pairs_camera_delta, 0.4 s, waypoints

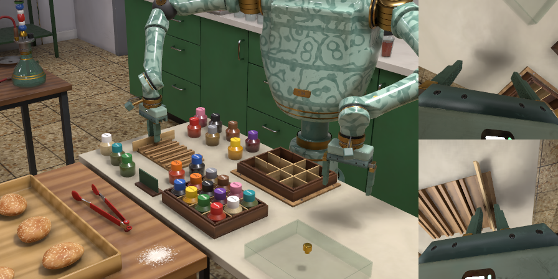R -194 -9 2163, 1 91 42, -62 -32 72, 26. L 373 124 1667, 0 91 41, -86 -20 46, 110. Base. Camera 916, 0 -91 -41

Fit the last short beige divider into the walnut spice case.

R: position x=+0 y=+0 z=+0 grip=-26 | L: position x=+0 y=+0 z=+0 | base forward=+0 left=+0 turn_left=+0.0
